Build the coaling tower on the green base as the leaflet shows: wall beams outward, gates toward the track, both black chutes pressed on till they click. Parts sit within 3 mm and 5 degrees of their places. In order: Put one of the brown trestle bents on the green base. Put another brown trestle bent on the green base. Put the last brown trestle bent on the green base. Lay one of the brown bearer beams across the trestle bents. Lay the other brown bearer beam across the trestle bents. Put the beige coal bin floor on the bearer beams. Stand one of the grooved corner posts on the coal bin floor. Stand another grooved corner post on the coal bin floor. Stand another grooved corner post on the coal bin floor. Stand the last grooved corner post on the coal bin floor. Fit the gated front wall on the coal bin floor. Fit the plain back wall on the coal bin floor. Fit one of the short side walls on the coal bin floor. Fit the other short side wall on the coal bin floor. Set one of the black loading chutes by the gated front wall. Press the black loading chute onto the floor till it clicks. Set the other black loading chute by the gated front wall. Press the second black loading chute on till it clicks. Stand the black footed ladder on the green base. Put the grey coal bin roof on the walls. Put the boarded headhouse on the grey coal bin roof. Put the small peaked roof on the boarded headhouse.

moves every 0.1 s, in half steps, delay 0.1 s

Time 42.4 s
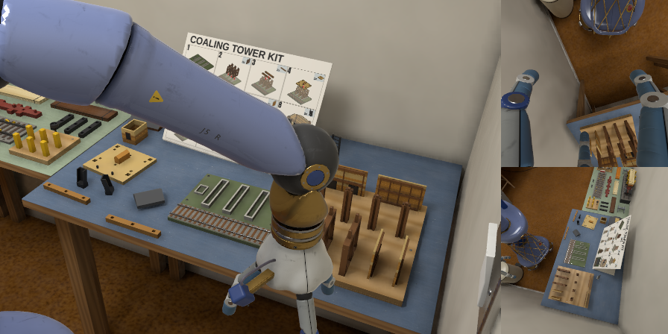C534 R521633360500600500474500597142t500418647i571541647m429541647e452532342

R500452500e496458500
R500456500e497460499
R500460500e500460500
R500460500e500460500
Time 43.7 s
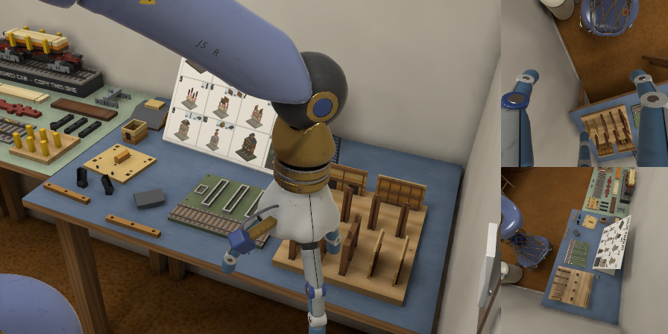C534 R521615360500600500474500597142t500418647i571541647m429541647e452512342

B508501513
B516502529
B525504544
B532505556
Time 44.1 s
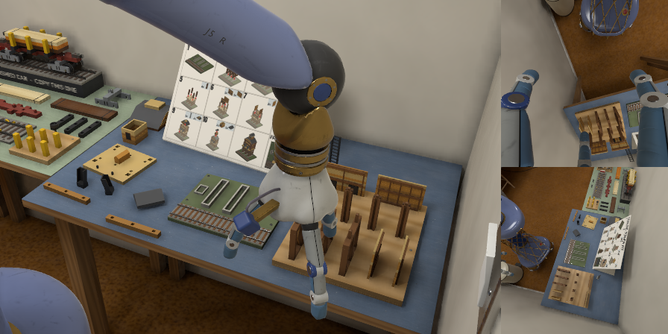C534 R521615371500600500468500595142t500418647i571541647m429541647e454512347

B536506563
B537507565
B535506561
B530505554
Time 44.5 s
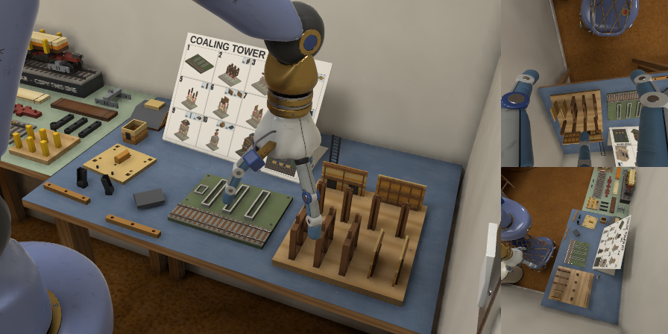C534 R519615405500600499451500587142t500418647i571541647m429541647e457512367

B523504541
B514502524
hold
hold
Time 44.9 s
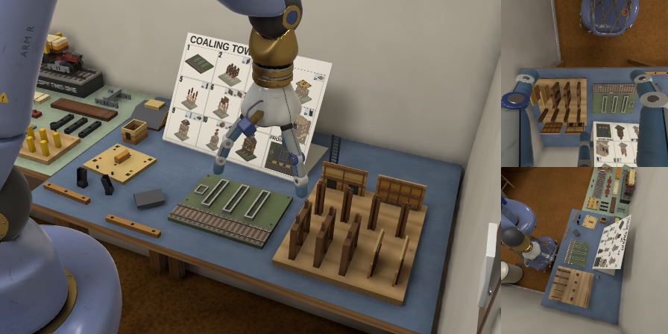C534 R515615423500600499442501581142t500418647i571541647m429541647e458512382

hold
hold
hold
hold
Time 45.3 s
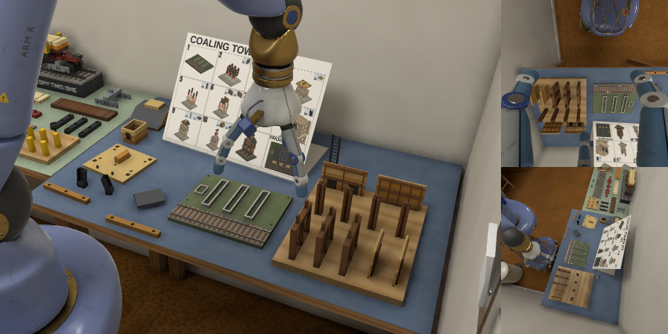C534 R515615423500600499442500581142t500418647i571541647m429541647e458512382

R506510508t500504500i496498500m504498500
R514524518t500510500i491495500m508495500
R524544533500506500500t500512500i490494500m510494500
R532560544500514500500t500510500i491495500m509495500
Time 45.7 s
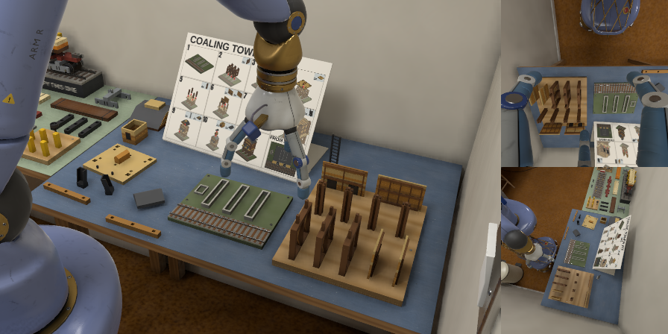C534 R518619425500600499443500582133t500425647i564537647m435537647e460513383

R540572556502526499500t500507500i491495500m509495500
R546578562502538499500t500506500i491495500m509495500
R544578563502544499500t500505500i491495500m509495500
R542572559502546499500t500506500i491495500m509495500
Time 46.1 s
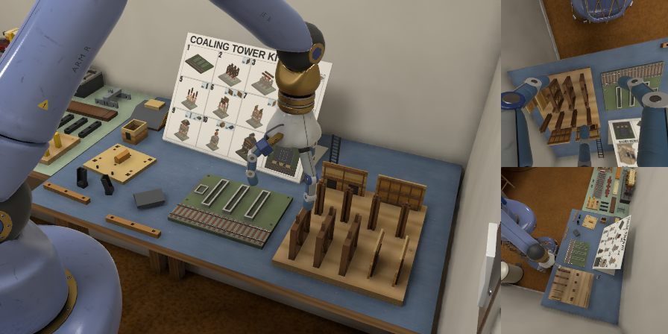C534 R527635437499600499462500593110t500435647i554531647m446531647e473523395

R533554546501538497500t500507500i491494500m509495500
R524540533501528497500t500508500i491494500m509494500
R514524522504518498500t500508500i490494500m510494500
R508514511502508499500t500508500i490494500m510494500
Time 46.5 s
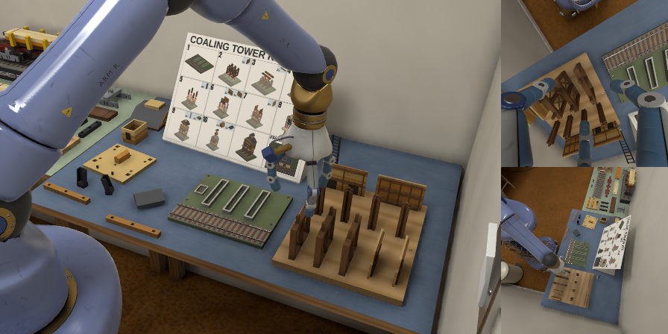C534 R533646446499600499487501599088t500444647i543525647m456525647e480536405

R505506504t500508500i490494500m510494500
R501502502501502497500t500508500i489494500m511494500
Rt500510500i490495500m510494500
R499498498500500500500t500512500i495497500m505497500
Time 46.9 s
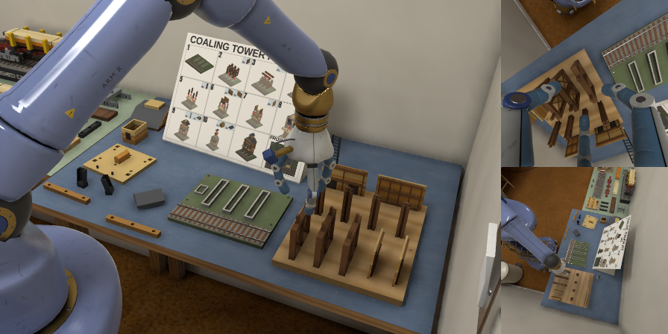C534 R534647447500600500490500599063t500453647i531518647m468518647e481538407

Rt500512500i496498500m504498500
Rt500506499i498499499m502499499
Rt500509497i487492495m514492495
Rt500503500i499500500m501500500
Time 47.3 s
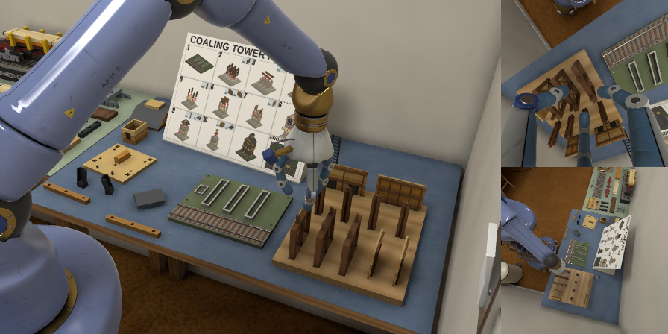C534 R534647447500600500490500599047t500465647i526515647m474515647e481537407

Rt500506499i494497498m506497498
Rt500513496i487493494m513493494
Rt500501501i504502501m496502501
hold
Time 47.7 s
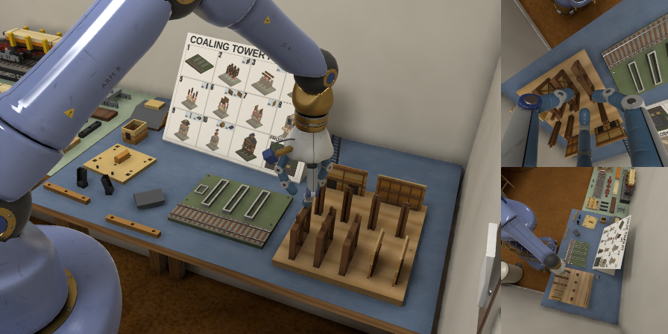C534 R534647447500600500490500599023t500476644i515509643m485509643e481537407

Rt500493503
hold
hold
hold
hold
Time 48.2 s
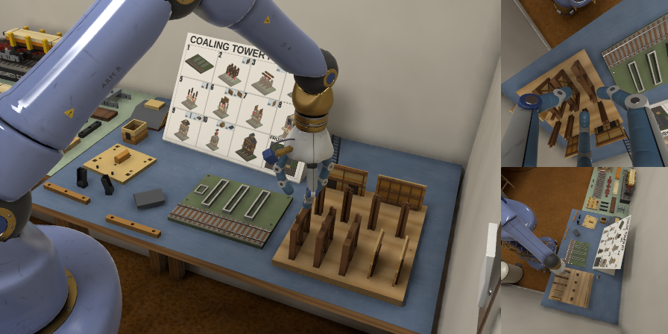C534 R534647447500600500490500599043t500470647i525515646m474515646e481537407

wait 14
R503512501
R503528501
R503542501
R502548499
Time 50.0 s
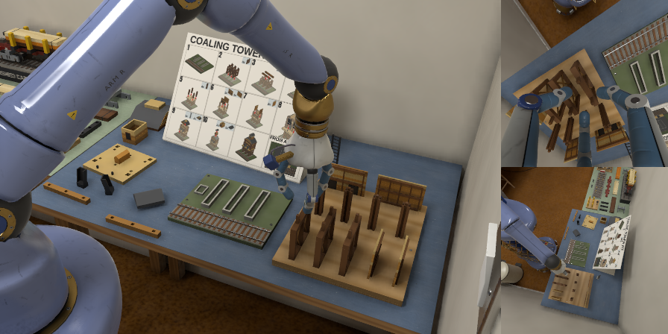C534 R535651447500600500490500599043t500470647i525515646m474515646e482539407

R500544500
R500534500
R500522500
R500514500
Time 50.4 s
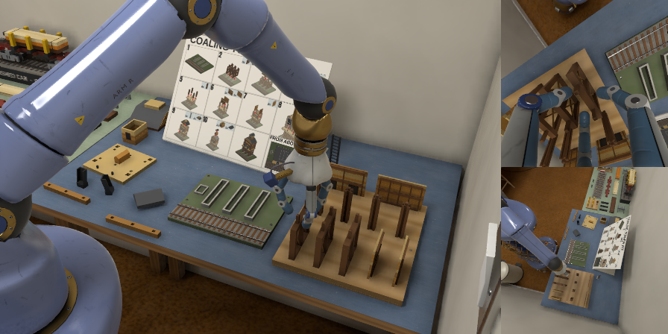C534 R535660447500600500490500599043t500470647i526515646m474515646e485544410

R500506500
hold
Rt500503500i498499500m502499500
Rt500505500i496498500m504498500
Rt500505500
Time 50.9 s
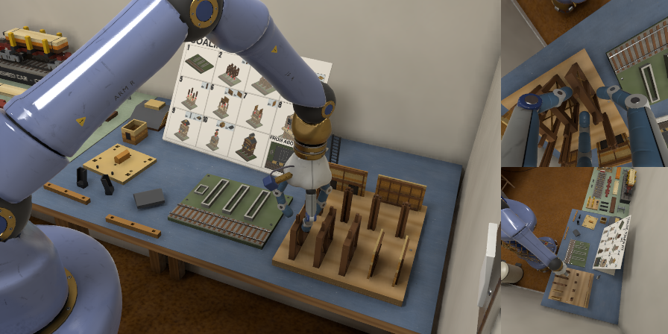C534 R535662447500600500490500599043t500471647i525515646m475515646e486545410

Rt500505500i496498500m504498500
Rt500505500i496498500m504498500
Rt500505500i496498500m504498500
Rt500505500i496498500m504498500
